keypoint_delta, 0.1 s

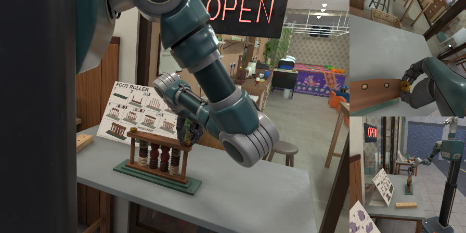R 73 329 845, -2 100 0, 88 2 47, 20, tips 14 29 124, 24 64 126, 6 63 125, -10 43 56, -22 42 51. Base. Camera 504, 3 28 96, 100 -9 0

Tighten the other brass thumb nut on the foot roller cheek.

R498500501496499496503500501t500498500i500502500m500502500r500500500l501499501 B500500500
